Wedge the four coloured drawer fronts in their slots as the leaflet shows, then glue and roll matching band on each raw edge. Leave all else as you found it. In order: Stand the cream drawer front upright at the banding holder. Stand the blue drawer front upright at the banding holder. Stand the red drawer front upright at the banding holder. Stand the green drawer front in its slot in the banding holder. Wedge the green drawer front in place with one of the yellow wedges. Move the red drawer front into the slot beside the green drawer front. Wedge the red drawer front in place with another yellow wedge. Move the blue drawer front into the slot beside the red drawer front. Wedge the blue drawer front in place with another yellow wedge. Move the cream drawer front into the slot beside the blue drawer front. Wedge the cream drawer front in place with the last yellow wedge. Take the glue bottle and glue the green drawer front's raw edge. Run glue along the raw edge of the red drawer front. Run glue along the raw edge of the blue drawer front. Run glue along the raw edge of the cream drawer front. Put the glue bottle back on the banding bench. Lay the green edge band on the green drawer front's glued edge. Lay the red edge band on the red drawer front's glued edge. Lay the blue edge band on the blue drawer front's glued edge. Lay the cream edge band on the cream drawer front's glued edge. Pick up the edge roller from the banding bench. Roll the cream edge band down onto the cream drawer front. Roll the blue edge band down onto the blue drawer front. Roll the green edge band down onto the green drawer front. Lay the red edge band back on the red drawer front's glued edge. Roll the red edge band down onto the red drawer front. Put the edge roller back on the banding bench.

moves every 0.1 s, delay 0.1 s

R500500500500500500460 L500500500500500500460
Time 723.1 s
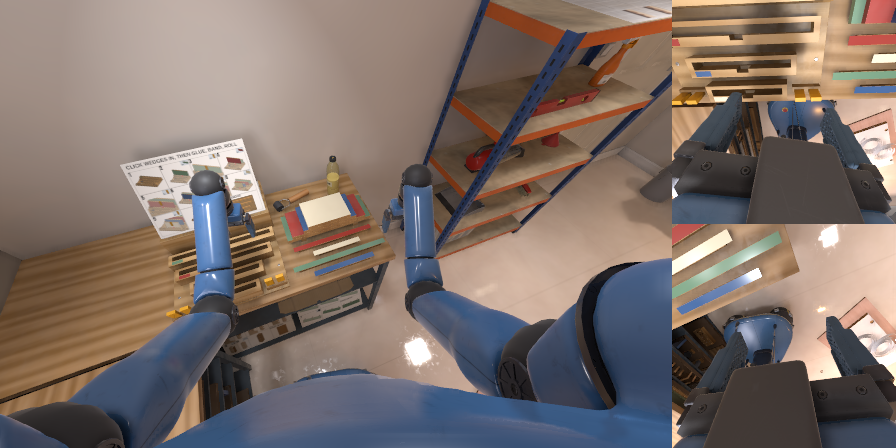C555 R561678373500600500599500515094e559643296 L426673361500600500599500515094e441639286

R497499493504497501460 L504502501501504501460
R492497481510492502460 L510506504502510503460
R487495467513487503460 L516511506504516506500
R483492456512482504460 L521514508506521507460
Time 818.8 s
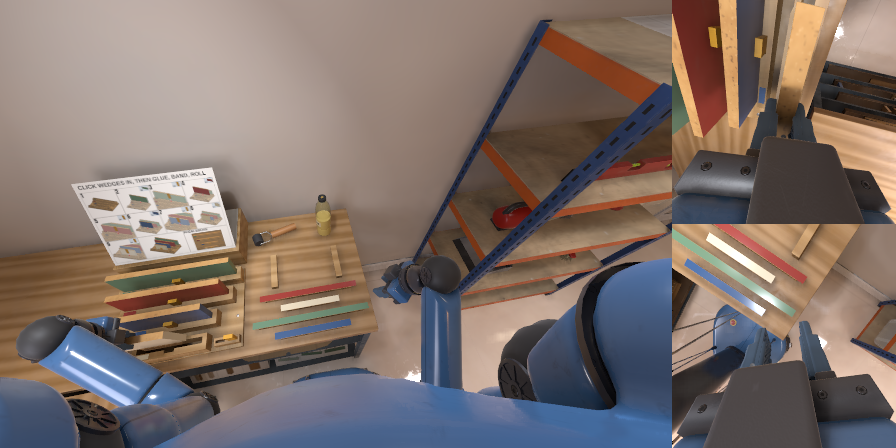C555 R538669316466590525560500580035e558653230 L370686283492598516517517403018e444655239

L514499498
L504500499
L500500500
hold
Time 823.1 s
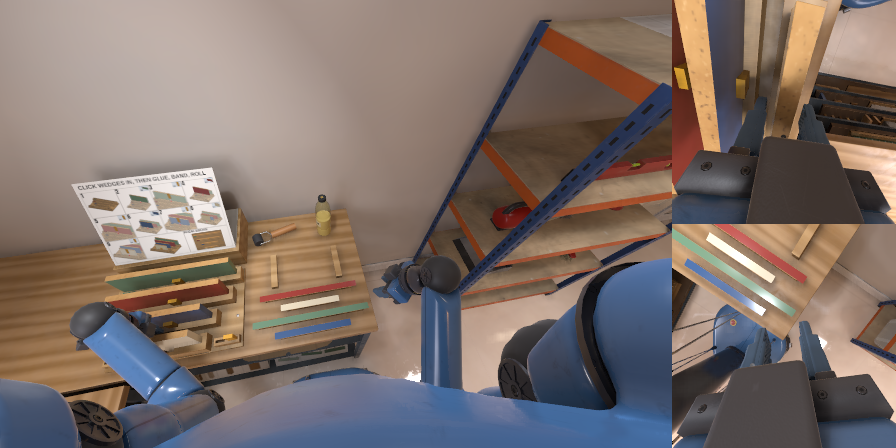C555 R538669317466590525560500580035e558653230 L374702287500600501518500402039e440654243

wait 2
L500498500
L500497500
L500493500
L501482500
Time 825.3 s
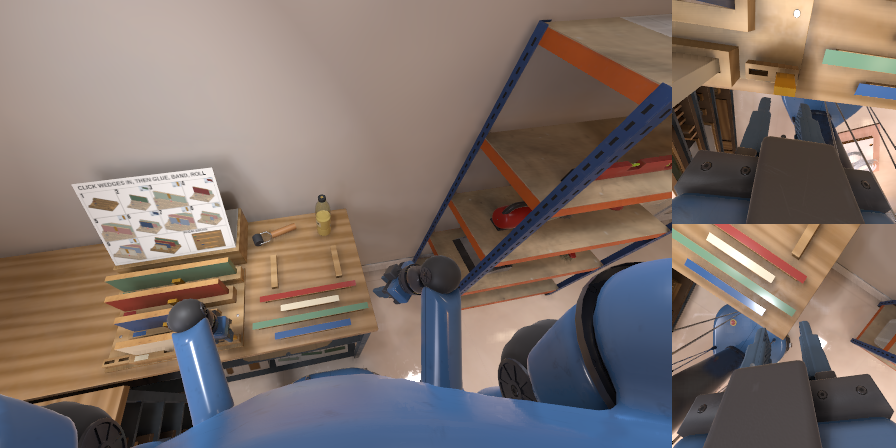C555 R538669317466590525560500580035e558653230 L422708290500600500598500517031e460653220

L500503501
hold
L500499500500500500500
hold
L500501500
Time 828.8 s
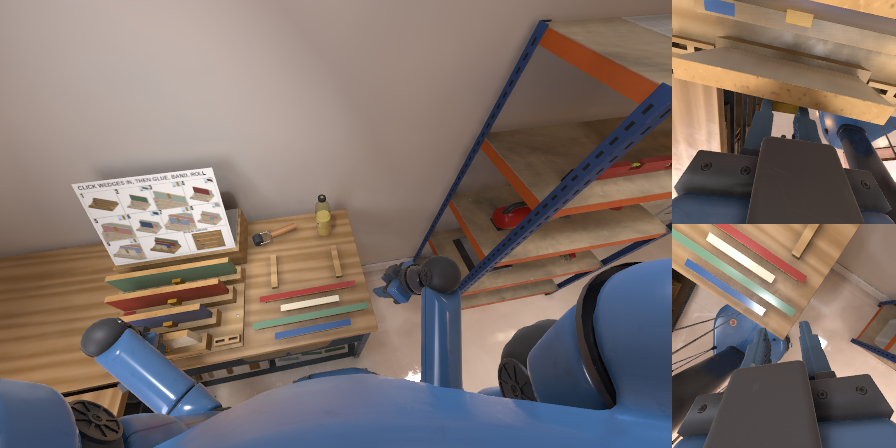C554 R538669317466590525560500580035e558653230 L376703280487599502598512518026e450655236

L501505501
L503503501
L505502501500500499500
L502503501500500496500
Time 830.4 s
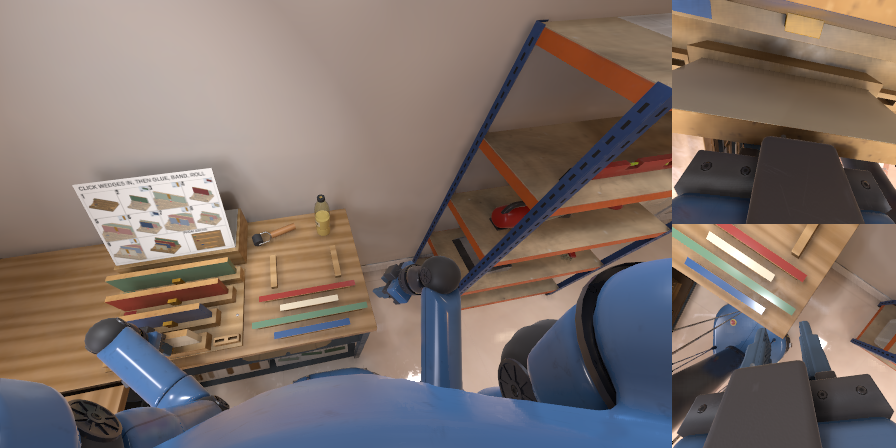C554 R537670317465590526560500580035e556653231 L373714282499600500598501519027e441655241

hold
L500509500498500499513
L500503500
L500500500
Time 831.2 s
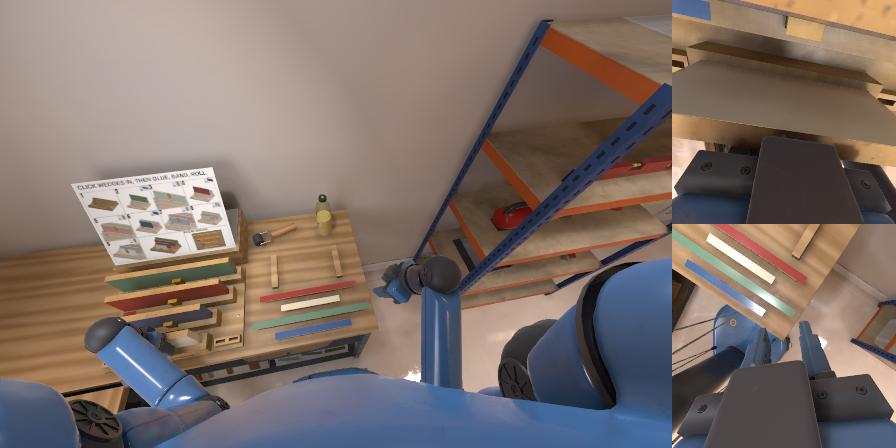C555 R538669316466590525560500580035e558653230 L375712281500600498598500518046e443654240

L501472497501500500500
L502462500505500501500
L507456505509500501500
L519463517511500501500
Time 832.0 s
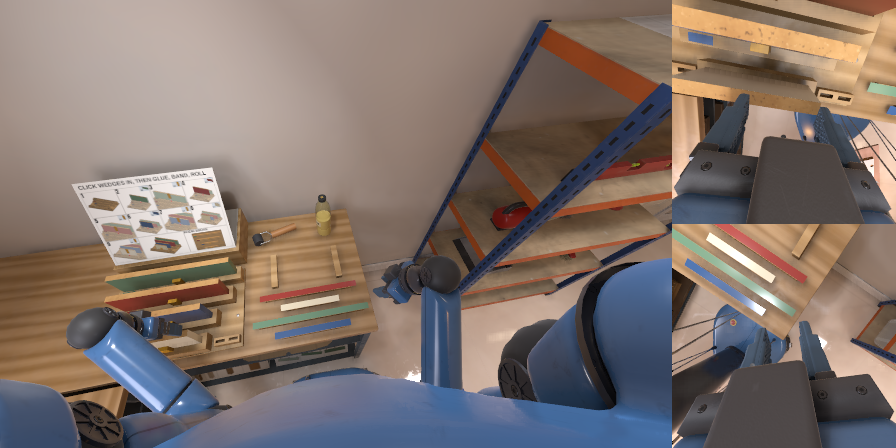C554 R538669317466590525560500580035e558653231 L387688291497598518598500518077e450655236

L537494541512500500500
L538495541513501500500
L538495541514501501500
L539497541515501501500
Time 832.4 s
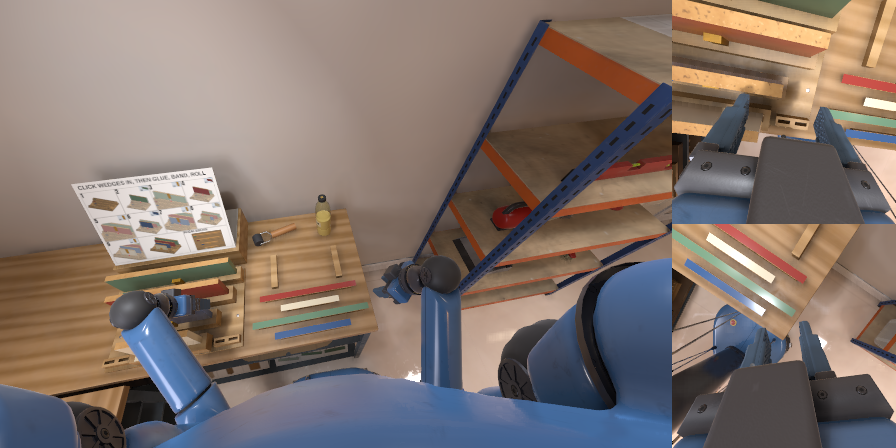C555 R538669316466591525560500580035e558653230 L404685309496594534598497518077e455655231

L539498541517501502500
L539498541519502502500
L539499541520503502500
L538500542521503503500
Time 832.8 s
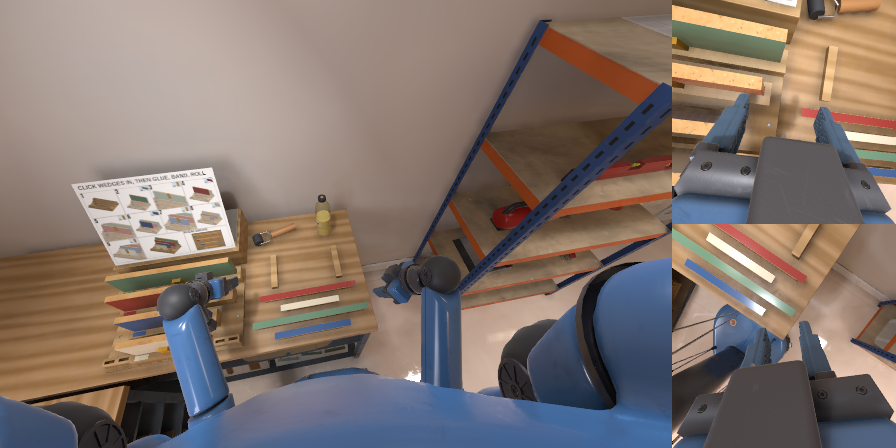C555 R538669316466590525560500580035e558653230 L421684327494583556599497515077e456654224

L538501541522503503500
L539501541521503503500
L539501540520503502500
L540501539518503502500
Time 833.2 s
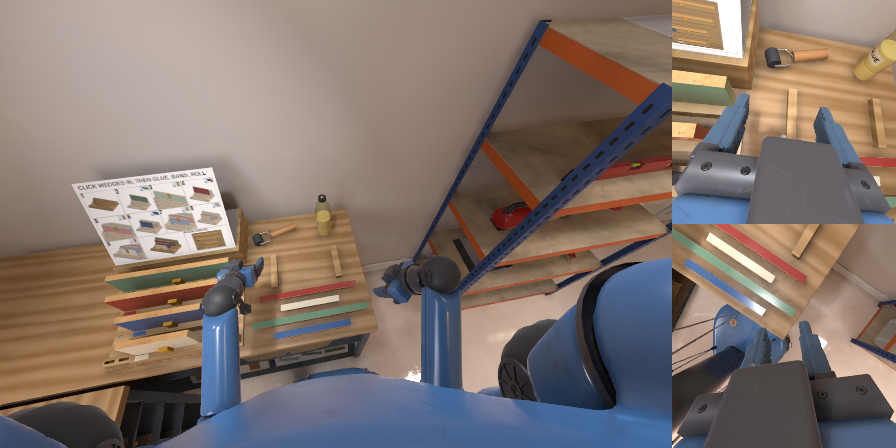C554 R538669317466590525560500580035e558653230 L437684345493562578599498510077e454654221

L540501539515504502500
L540501538513504501500
L541502538511504501500
L542502538509504501500
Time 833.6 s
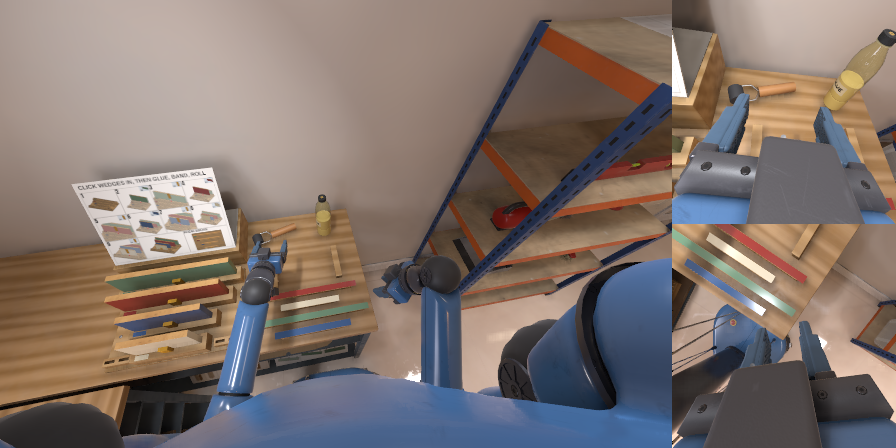C554 R538669317466590525560500580035e558653230 L454684362496542591600499505077e451655229

L541502537507504500500
L542502536505505500500
L542502536504505500500
L541503537503504500500
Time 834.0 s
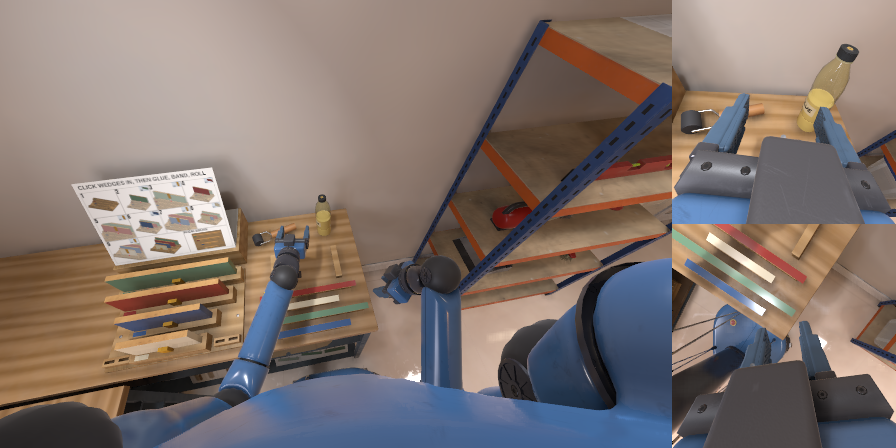C555 R538669316466590525560500580035e558653230 L472685379501531595600499499077e454654246

L539503535503504500500
L532502528503504500500
L523502519
L512501509
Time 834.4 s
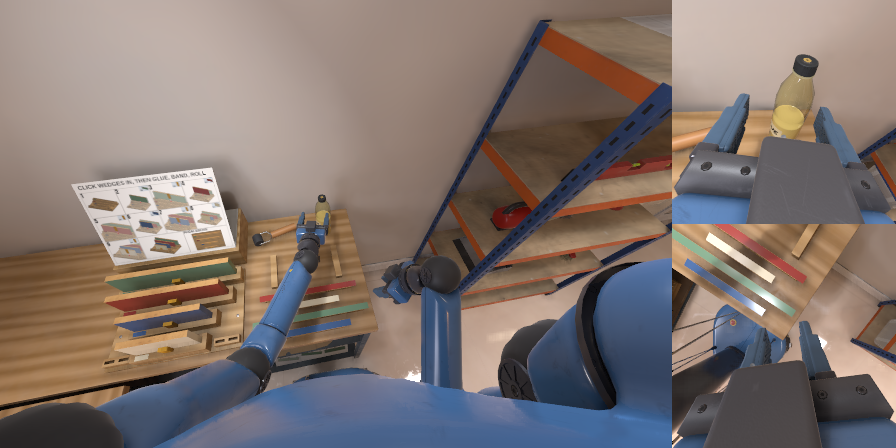C555 R538669316466590525560500580035e558653230 L488686394506526596600500494077e460650263

L503500502500501500500
L500500500
hold
R500500500
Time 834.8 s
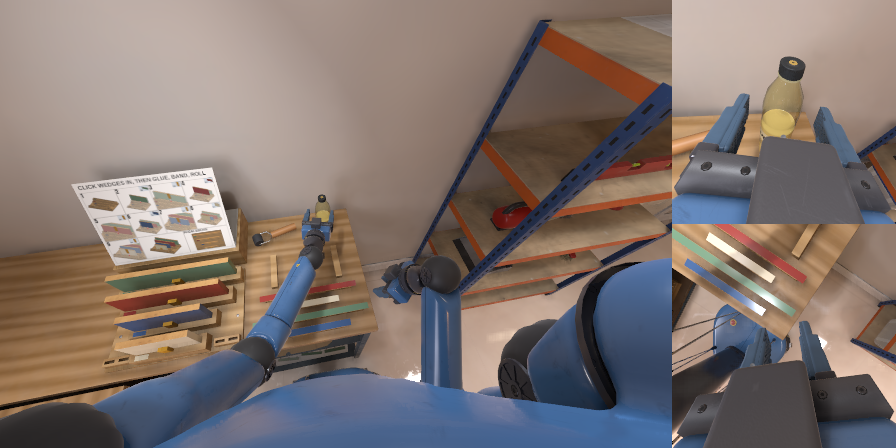C554 R538669317466590525560500580035e558653230 L492686396508526596600500492077e462649267

L500500500
hold
R500502500 L500502500
R500508499e500508500 L500508500e500508500
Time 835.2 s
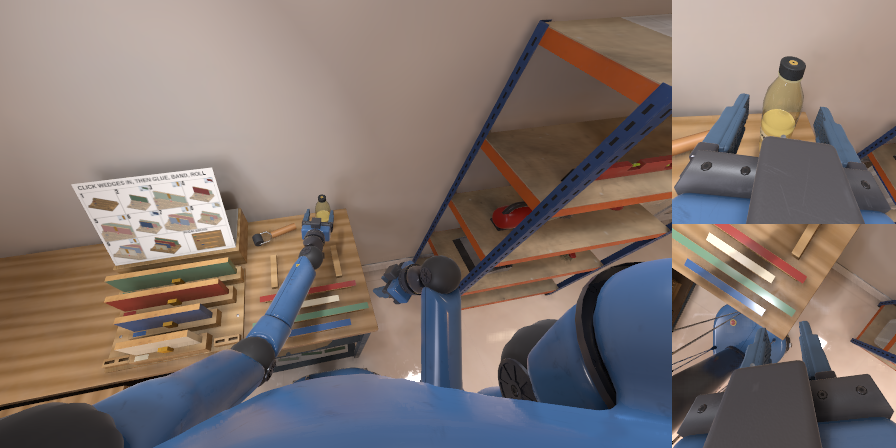C555 R538670316466590525560500580035e558652230 L492686396508526596600500492077e462649267

R500516499e500517500 L500516499e500518499
R500522500e500521499 L500523500e500521500
R500526501e500520497 L500526501e501520502
R500524500e500520498 L500524500e500520501
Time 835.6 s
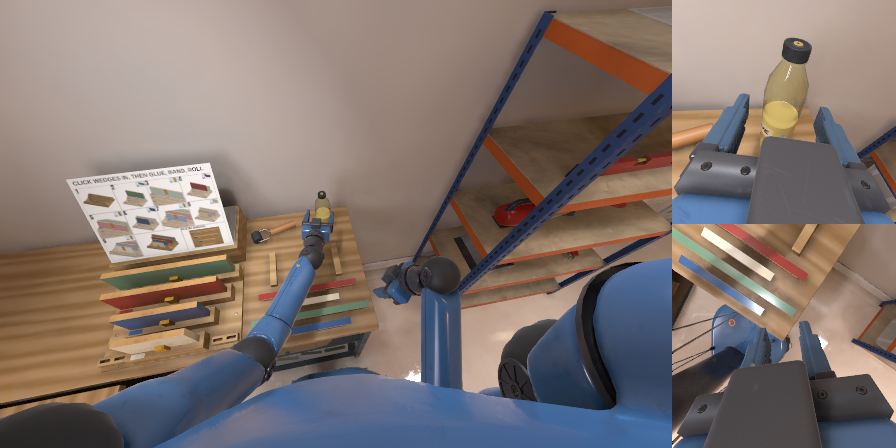C554 R538671317466590525560500580035e558653229 L492687396508526596600500492077e462649268

R500520500e500520500 L500520500e500520500
R500518499e500520501 L500519499e500520500
R500516499e500520502 L500516499e500520499
R500510500e500518504 L500510500e499518498
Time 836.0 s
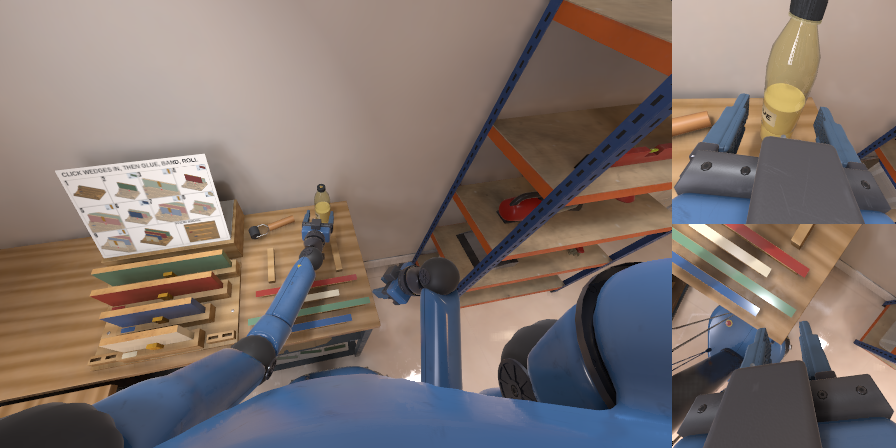C555 R538671316466590525560500580035e558652229 L491688396508526596600500492077e462648267

hold
hold
hold
hold
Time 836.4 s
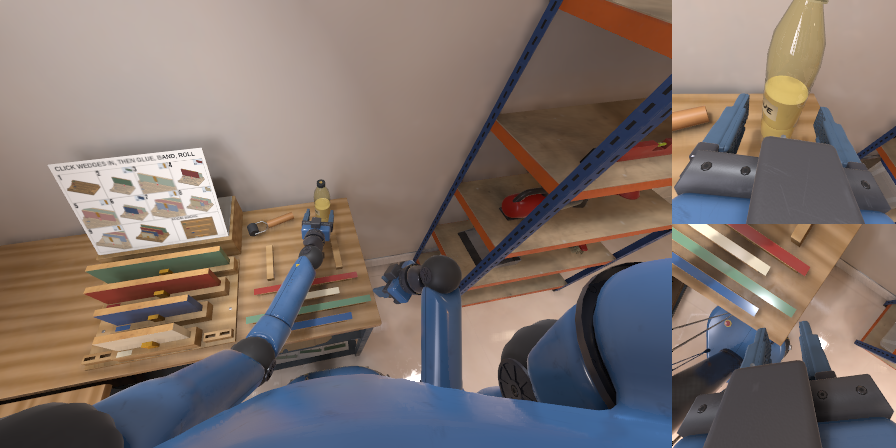C555 R538669317466590525560500580035e558652230 L492686396508526596600500492077e462649267

hold
L502501507
L504501515
R500500500 L504501523
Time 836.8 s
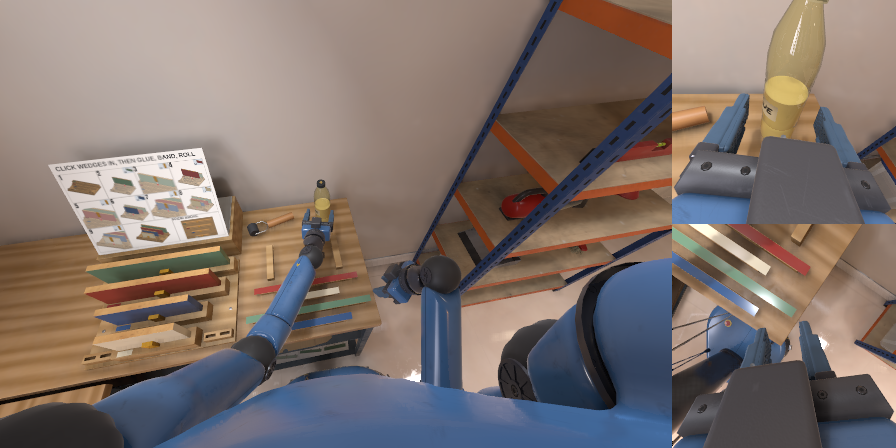C554 R538669317466590525560500580035e558653231 L492686399508526596600500492077e463647271

L503501527
L502500521
L501500512
L500500505
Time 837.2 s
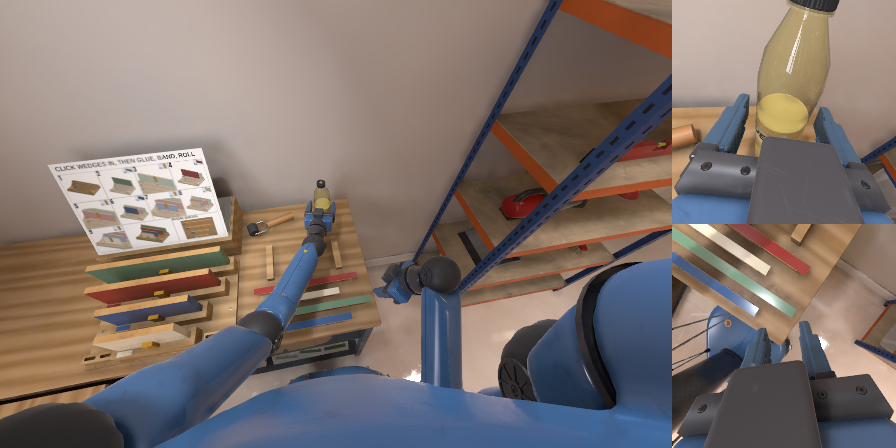C555 R538670316466590525560500580035e558652230 L493686407508526596600500492077e466642280

hold
hold
L500500500500500500496
hold
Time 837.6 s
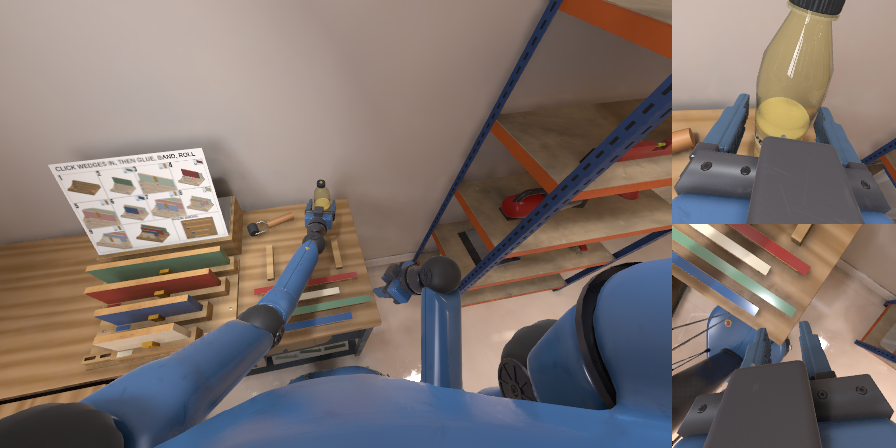C554 R538669317466590525560500580035e558652230 L493686409508526596600500492077e466641282

hold
L500499499500500501496
hold
L501500499500500500496
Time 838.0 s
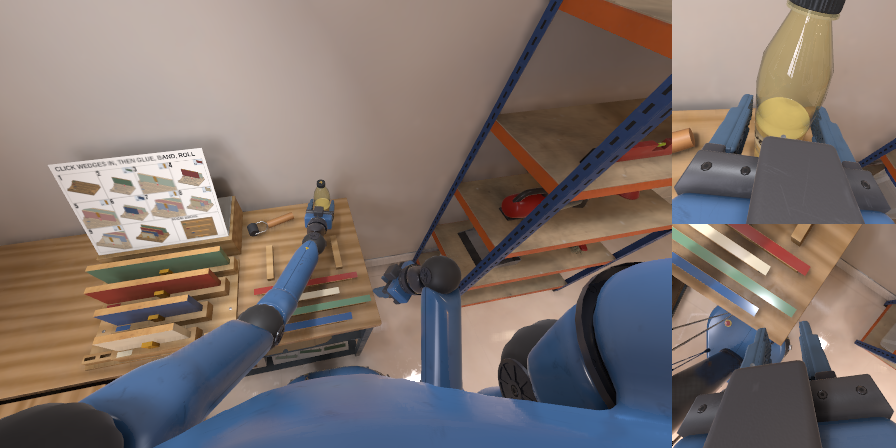C555 R538669316466590525560500580035e558653230 L493686409507526596600500492070e466641282

hold
L500500500500500500496
hold
L500500500500500500496
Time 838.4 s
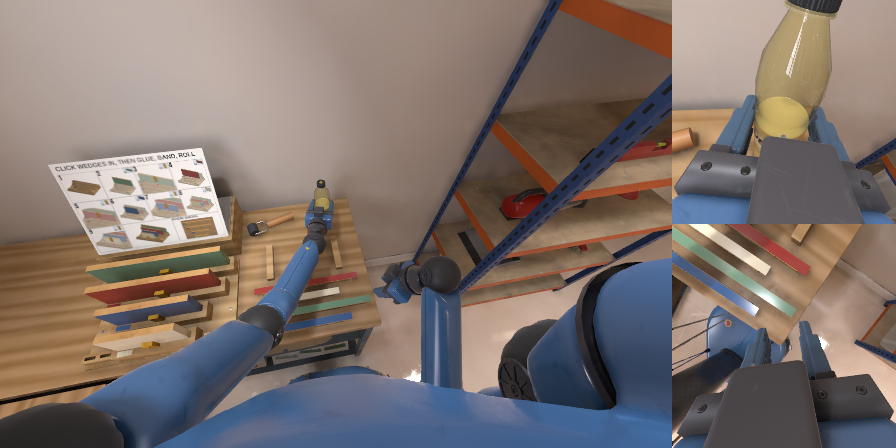C555 R538669316466590525560500580035e558652230 L493686409507526596600500492062e466641282

hold
L500500500500500500496
hold
L500500500500500500496
hold
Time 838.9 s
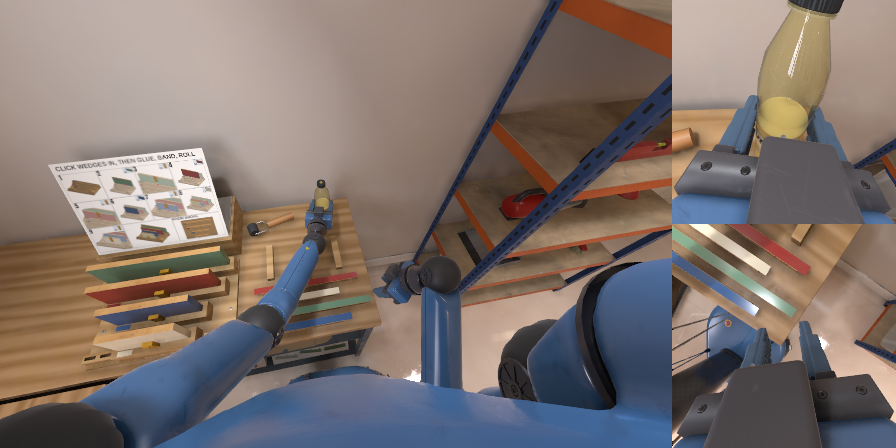C554 R538669316466590525560500580035e558652230 L493686409507526596600500492056e466641282

L500500500500500500496
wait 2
L499489499500500499500
L498478498501499498500
L493474495502497493506
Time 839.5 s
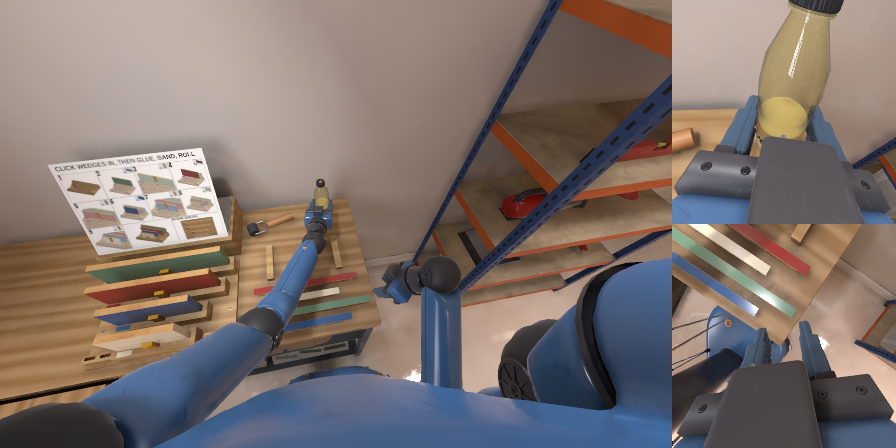C555 R538670316466590525560500580035e558652230 L493684408507526596600499493056e466642280

L485479488503494485500
L480484484504492480500
L478489484503491479500
L477493484503491479500
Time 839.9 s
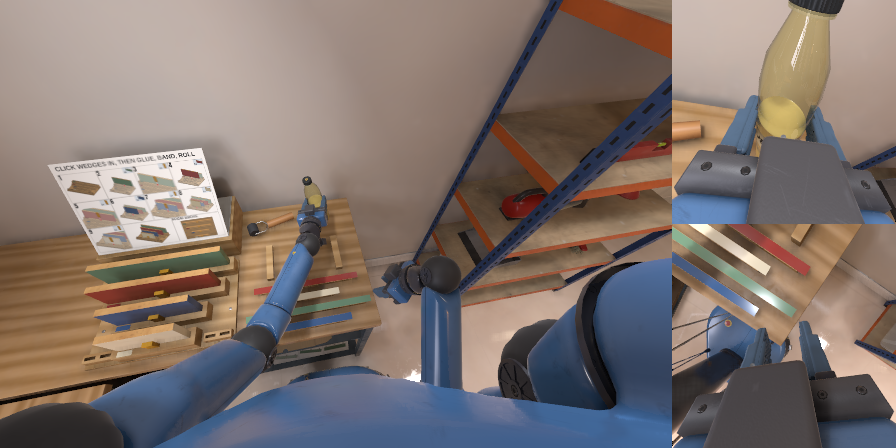C555 R538669316466590525560500580035e558652230 L486676403504521598597476502056e462646272

L476494483503491479500
L475493480502491479500
L473491478501492479500
L470489475501492479500
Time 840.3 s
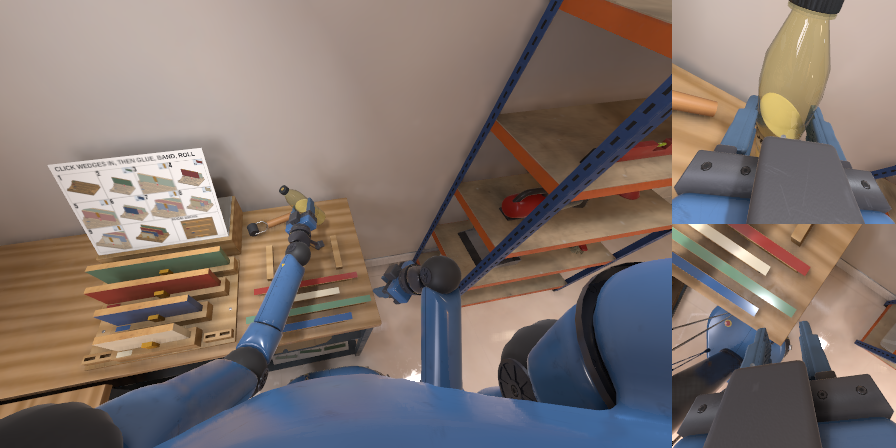C555 R538670316466590525560500580035e558652230 L475674395497519598583446513056e458651262

L466488473500493478500
L465487472500493478500
L465486471500493479500
L466486471500493479500
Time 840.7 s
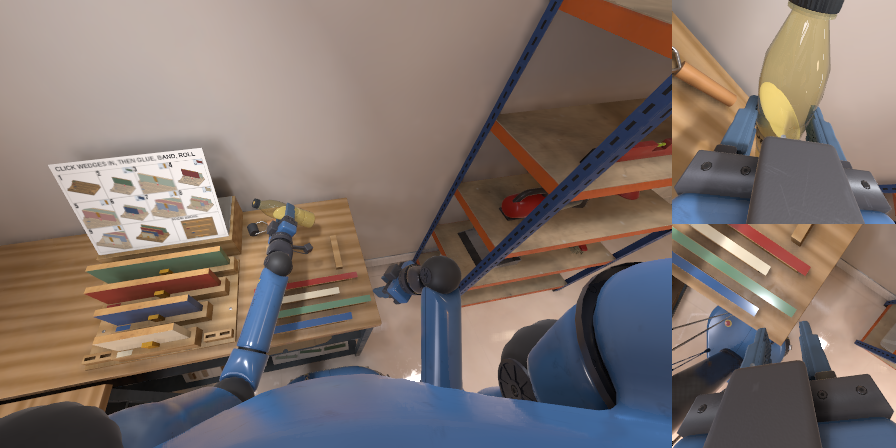C555 R538669316466590525560500580035e558653230 L461669383493522597558422522056e453654248

L466486471500492478500
L466487471500491478500
L467487471500491479500
L472489475500493482500
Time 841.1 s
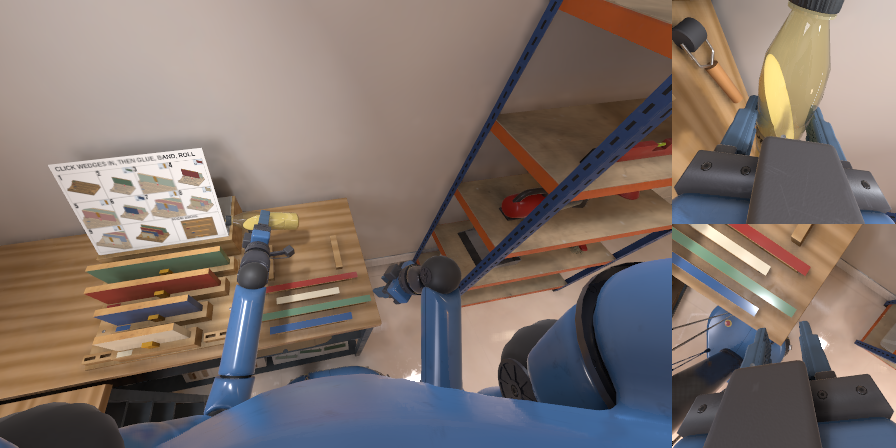C555 R538670316466590525560500580035e558653230 L444663368489526596522407528056e451655232

L478491481501494486500
L487495489501496492500
L495498496
L499499500500500499500
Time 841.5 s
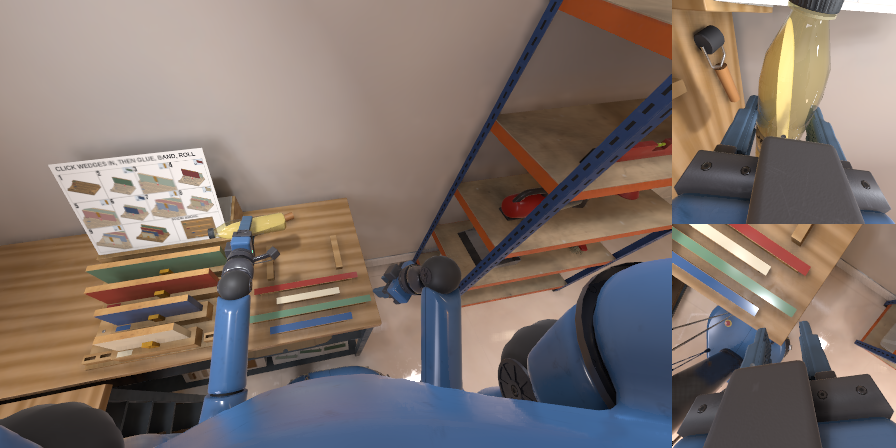C554 R538669316466590525560500580035e558652230 L438661363487527595508404528056e452655228

hold
hold
L500500499502500498500
L499504499506500487500
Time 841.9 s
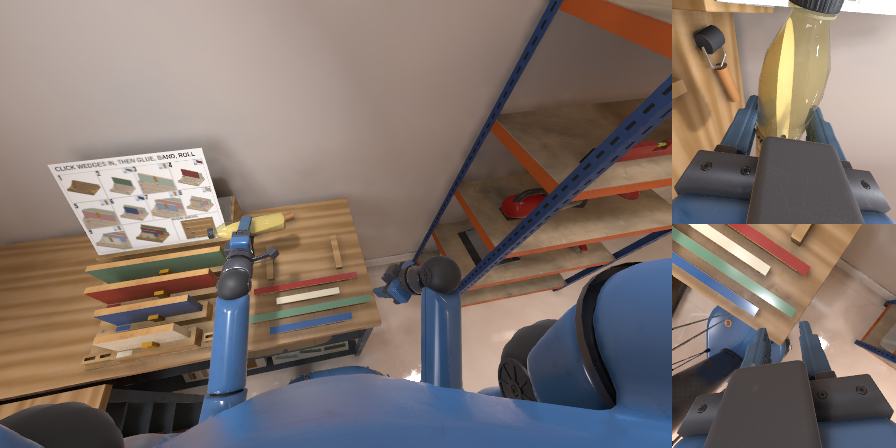C555 R538670316466590525560500580035e558652230 L438661363487527595507404528056e452655228

L497507499509500476500
L491499498510500472500
L485489497510500473500
L479489495507499483500
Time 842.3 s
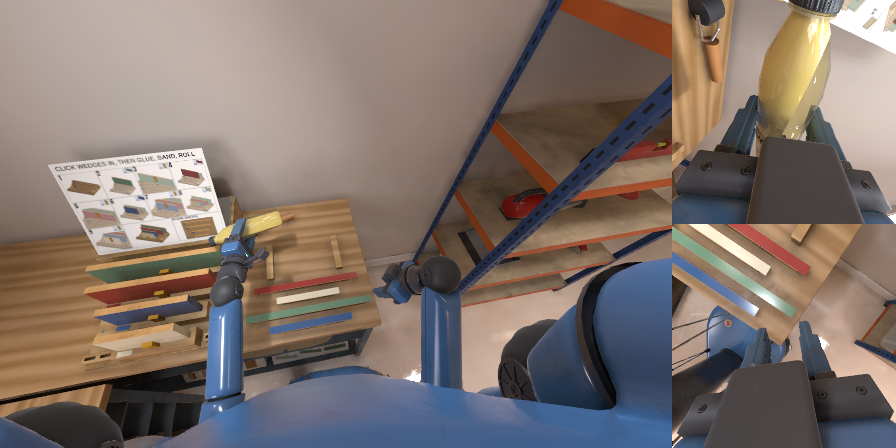C555 R538670316466590525560500580035e558652230 L434661362497516599468406514056e453654226

L473495494503499494500
L470498494
L470498494
L470499494
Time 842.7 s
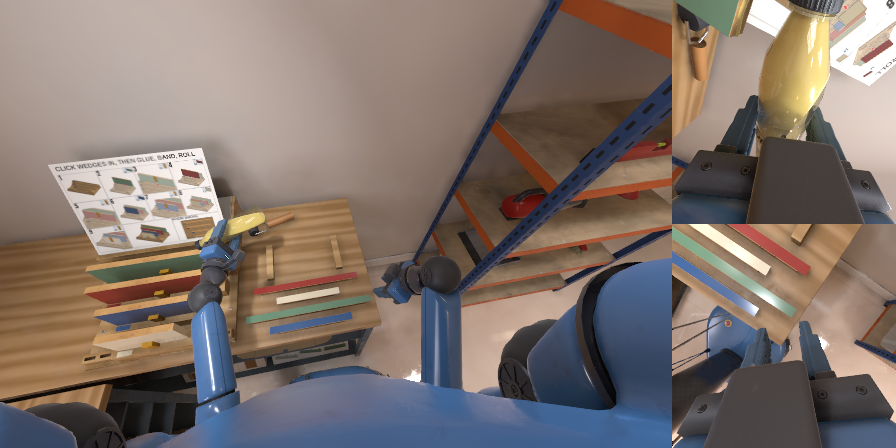C555 R538670316466590525560500580035e558652230 L421660360497514599463408512056e454655228

L470499494
L470499494
L470499494
L470499494
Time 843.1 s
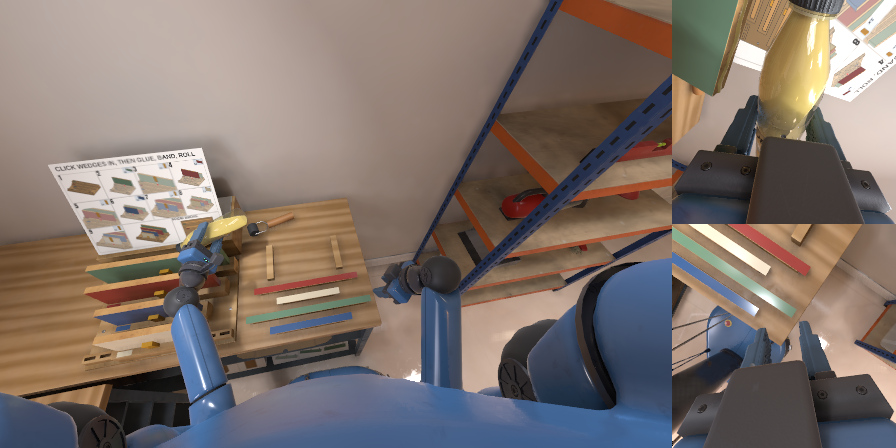C555 R538670316466590525560500580035e558652230 L409660357497514599463408512056e454655231

L470499494
L470499494
L470499494
L470498495
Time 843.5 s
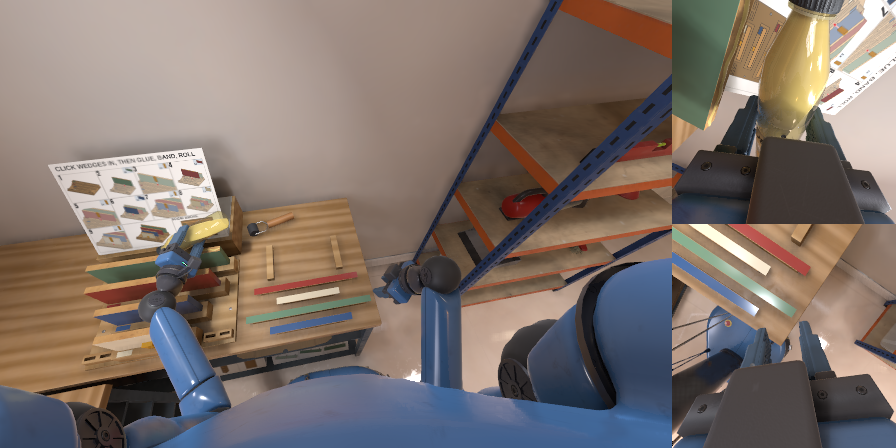C555 R538670316466590525560500580035e558652230 L396660355497514599463408512056e451655236

L470499494
L470499494
L470499494
L470499494
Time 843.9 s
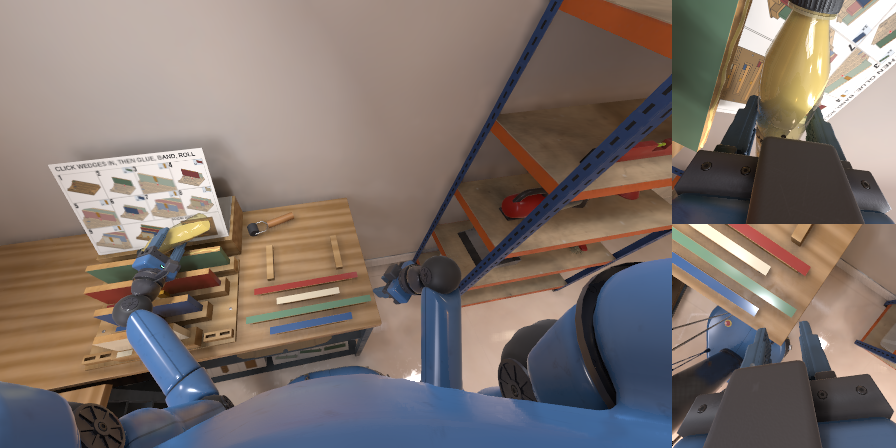C555 R538670316466590525560500580035e558652230 L380660352497514599463408512056e443654242

L470499494
L470499494
L470499494
L470498494
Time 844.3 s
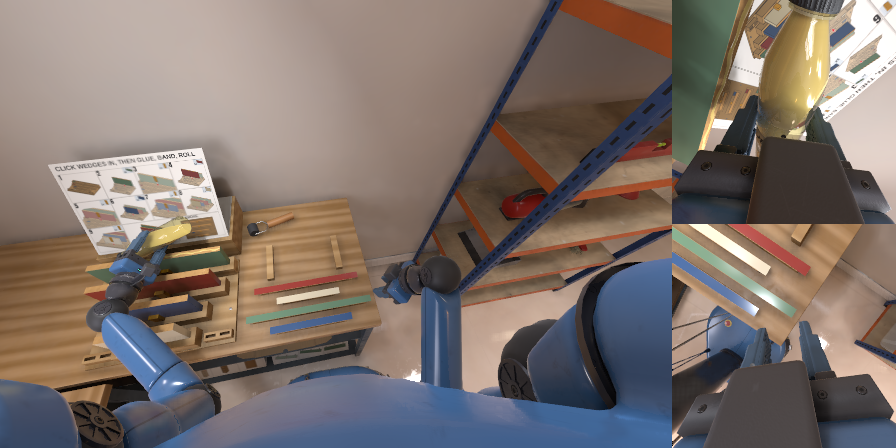C555 R538669316466590525560500580035e558652230 L369660350497514599463408512056e437653245

L470498494
L470499494
L470499494
L470499494
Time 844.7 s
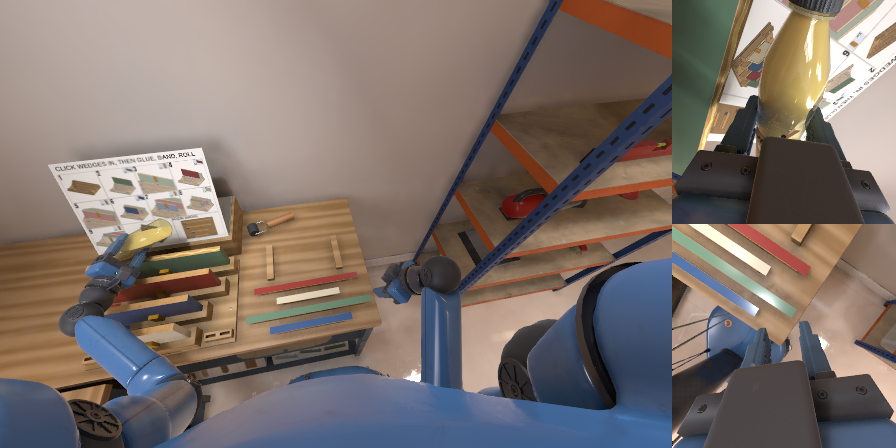C555 R538669316466590525560500580035e558652230 L355660347497514599463408512056e428651249

L471499494500500501500
L478504496496500511500
L488510498491500523500
L494504494489499529500
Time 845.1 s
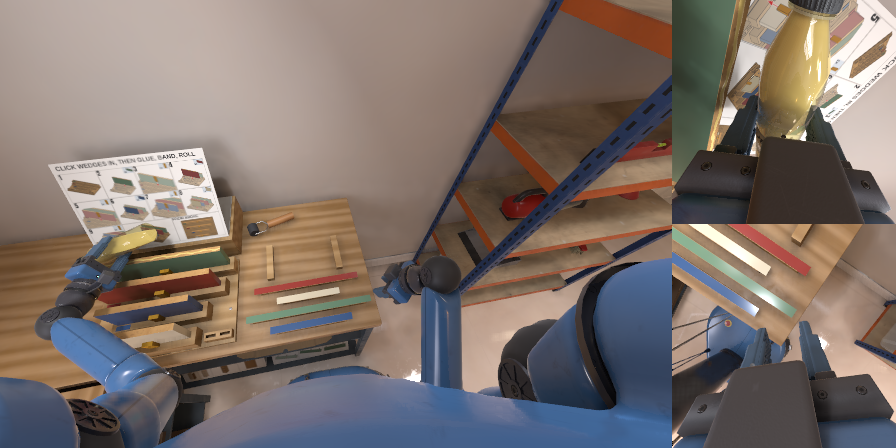C555 R538669316466591525560500580035e558652230 L344662345495518598474405516056e419647252

L497494489489499528500
L498492491491492517500
L498497496494483504500
L499499500496478498500
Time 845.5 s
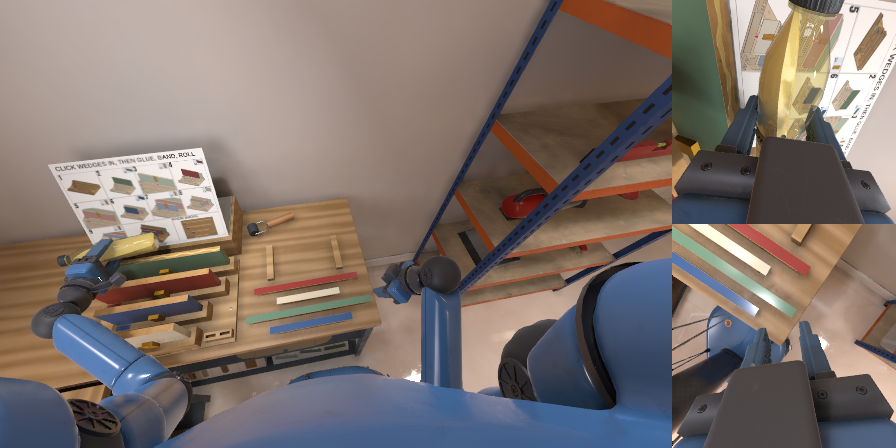C555 R538669316466590525560500580035e558652230 L342661342479530593503405531056e423649250

L500499501496476496500
L500499500496476496500
L500498499497477496500
L503501495506485490500
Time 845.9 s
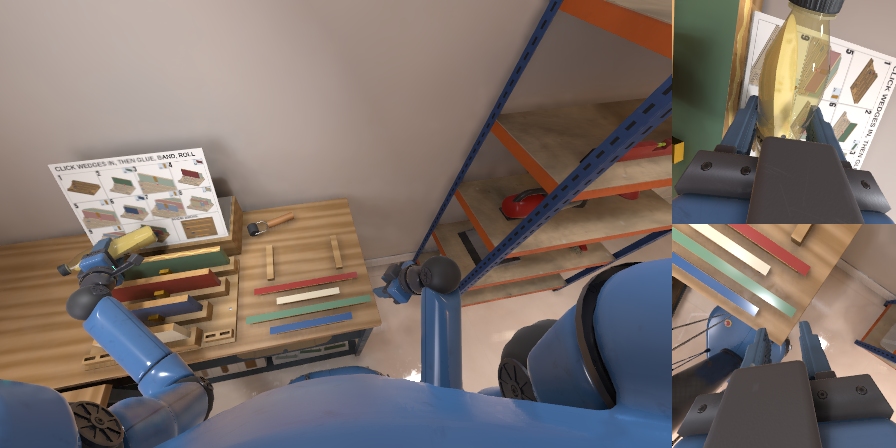C555 R538670316466591525560500580035e558652230 L341662342449538577486408536056e433652248

L507505491518495483500
L509501491524500480500
L510490495524500481500
L517490500516500487500
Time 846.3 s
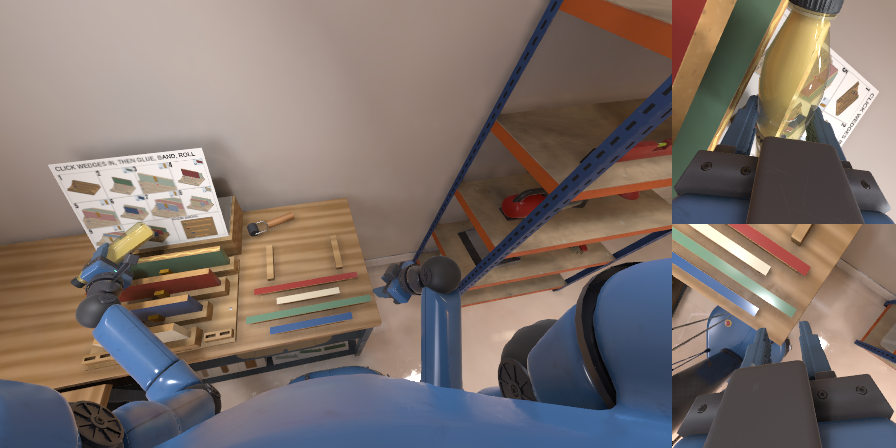C555 R538669316466590525560500580035e558652230 L344662339451530582460409510056e437653245

L526495504
L532498506
L532498507
L531499506
